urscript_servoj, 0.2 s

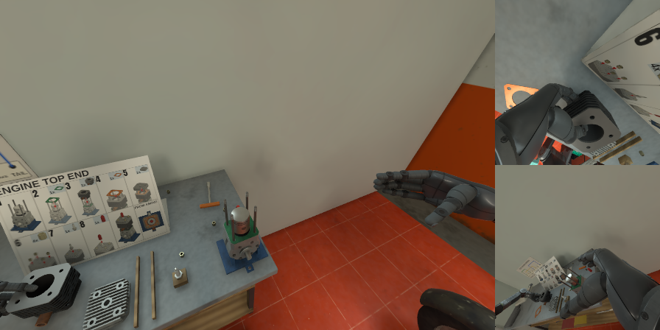R joints 25 127 -62 117 33 61 137, 279 -352 371, 0 98 -18, 100 -1 -6, 96, tips 15 -12 123, 21 106 124, 4 106 125, -13 107 122, -28 104 102. L joints 80 78 -116 59 137 -70 60, 354 531 59, 9 -90 -42, 5 -42 91, 40, tips 15 -22 123, 24 -77 125, 6 -77 125, -10 -41 59, -21 -40 53. Torso joints 383. Base. Camera 76 -13 639, 79 -12 -61, -15 -99 0
servoj([0.4371, 2.2157, -1.0739, 2.0487, 0.5797, 1.0585, 2.3877]) # right
rq_move(0) # right
set_thumb([0.015, -0.012, 0.123]) # right
set_index([0.021, 0.106, 0.124]) # right
set_middle([0.004, 0.106, 0.125]) # right
set_ring([-0.013, 0.107, 0.122]) # right
set_little([-0.028, 0.104, 0.102]) # right
servoj([1.3933, 1.3546, -2.0294, 1.0264, 2.3942, -1.2271, 1.0456]) # left
rq_move(150) # left
set_thumb([0.015, -0.022, 0.123]) # left
set_index([0.024, -0.077, 0.125]) # left
set_middle([0.006, -0.077, 0.125]) # left
set_ring([-0.010, -0.041, 0.059]) # left
set_little([-0.021, -0.040, 0.053]) # left
set_torso([0.383])
set_base([0.000, 0.000, 0.0000])

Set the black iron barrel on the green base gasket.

servoj([0.4379, 2.2160, -1.0766, 2.0478, 0.5794, 1.0610, 2.3866]) # right
servoj([1.4084, 1.3672, -2.0188, 1.0264, 2.3905, -1.2552, 1.0481]) # left
rq_move(189) # left
set_thumb([0.019, -0.060, 0.109]) # left
set_index([0.022, -0.053, 0.119]) # left
set_middle([0.005, -0.053, 0.117]) # left
set_ring([-0.010, -0.041, 0.057]) # left
set_little([-0.021, -0.041, 0.052]) # left
set_base([0.000, 0.000, 0.0001])
